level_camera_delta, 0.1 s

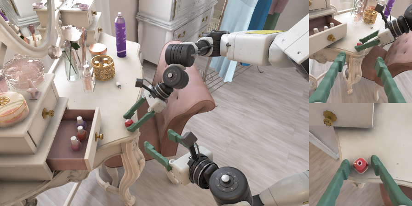R -56 609 526, -64 74 -21, -31 0 95, 50. L 51 500 360, -51 41 76, 83 0 56, 70. Camera 632, 4 69 72, 100 -6 0

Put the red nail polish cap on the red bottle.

R510486503500500500500 L500500500
